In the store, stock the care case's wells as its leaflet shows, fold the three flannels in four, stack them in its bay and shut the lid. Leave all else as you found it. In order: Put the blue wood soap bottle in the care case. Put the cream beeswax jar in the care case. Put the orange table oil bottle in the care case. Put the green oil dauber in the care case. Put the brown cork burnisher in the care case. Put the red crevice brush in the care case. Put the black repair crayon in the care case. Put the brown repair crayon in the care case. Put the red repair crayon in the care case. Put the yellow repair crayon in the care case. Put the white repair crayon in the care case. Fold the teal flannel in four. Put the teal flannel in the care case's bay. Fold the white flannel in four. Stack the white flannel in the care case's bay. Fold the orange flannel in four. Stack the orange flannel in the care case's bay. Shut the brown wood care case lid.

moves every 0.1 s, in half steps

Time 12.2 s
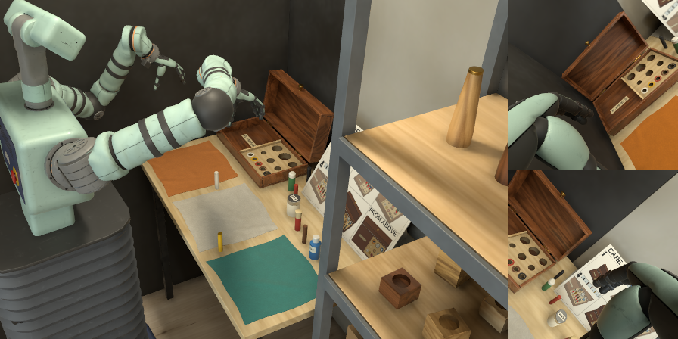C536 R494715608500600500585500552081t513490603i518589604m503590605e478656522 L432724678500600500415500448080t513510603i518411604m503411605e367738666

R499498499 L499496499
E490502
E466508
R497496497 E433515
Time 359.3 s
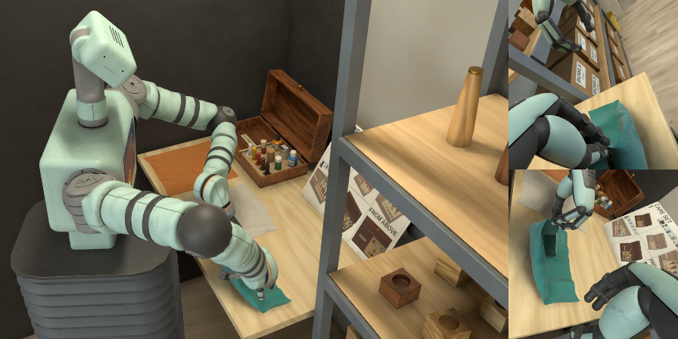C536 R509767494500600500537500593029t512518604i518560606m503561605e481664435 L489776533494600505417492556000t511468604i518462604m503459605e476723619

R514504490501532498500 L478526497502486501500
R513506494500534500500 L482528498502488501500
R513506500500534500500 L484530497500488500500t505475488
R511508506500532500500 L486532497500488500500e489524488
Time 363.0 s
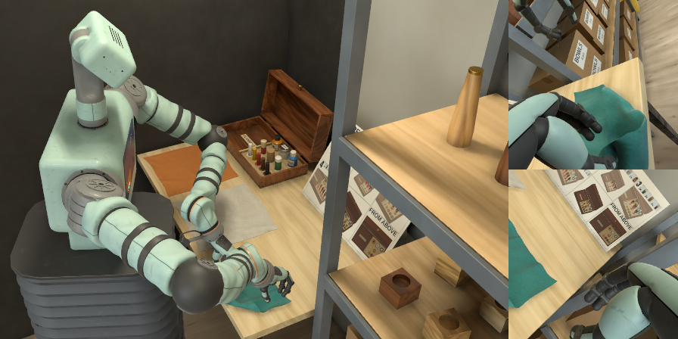C536 R515774497500600500581500559029t512519604i518560606m503561605e477687425 L483788531492600503408492539029t513482604i517440605m503440605e470736613

R504520527500506500500 L504450525501488498500e509482516
R505524529500506500500 L509458541499480496500
R505524534500508500500 L513474555498472493500
R505526534498508499500 L514488564498468493500
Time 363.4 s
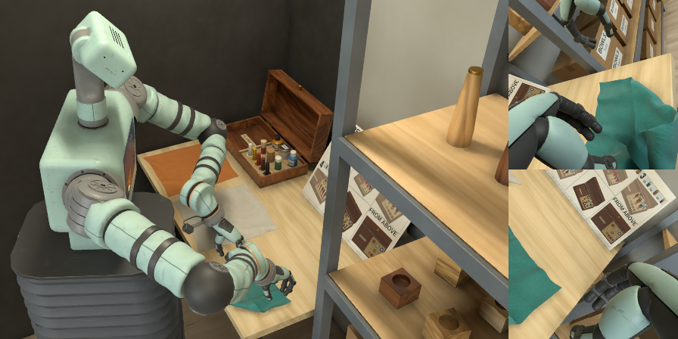C536 R517780504500600500584500555029t512519604i518560606m503561605e481694430 L486781541495600501403495522029t513482604i517440605m503440605e469734620

R504526533498508499500 L516496565500466494500
R502526532500508500500 L517504563500466494500e477504537
R504526533501506498500 L517510561500468494500e478502535
R504526531501506498500 L520520560501468496500e475506530
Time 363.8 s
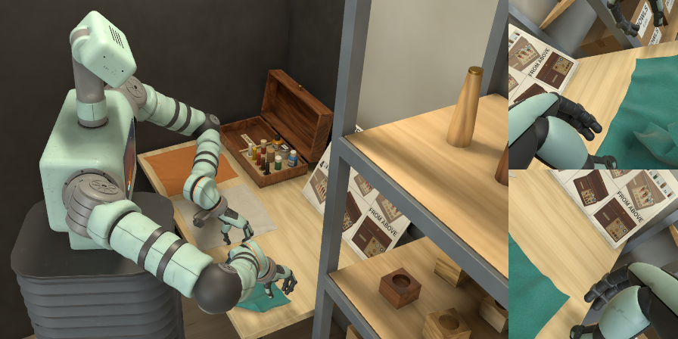C536 R518787511500600499587500550029t512519604i518560606m503561605e485702437 L490783555499600500400499497029t513482604i517440605m503440605e464735628

R504526531500506500500 L520532560501466498500e475510525
R502526530500506500500 L519538555501468498500e476510519
R501524528501506498500 L519536549501472498500e481508513
R501518522501504498500 L514530539500476500500
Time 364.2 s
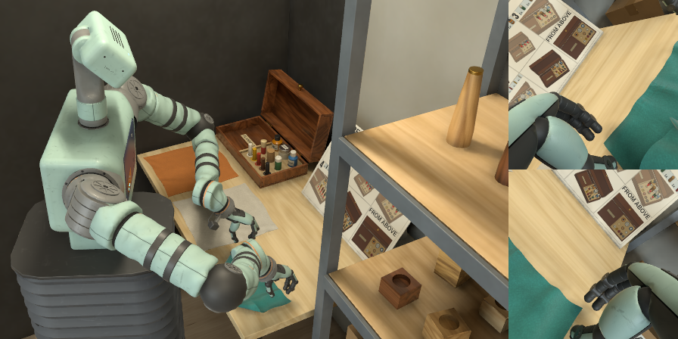C536 R519793517500600499589500546029t512519604i518560606m503561605e487709444 L495791566500600500403500474029t513482604i517440605m503440605e458737633

R499512515500504500500 L509522529500482500500
R499506510 L505512516501490498500
L502504507501496498500
hold
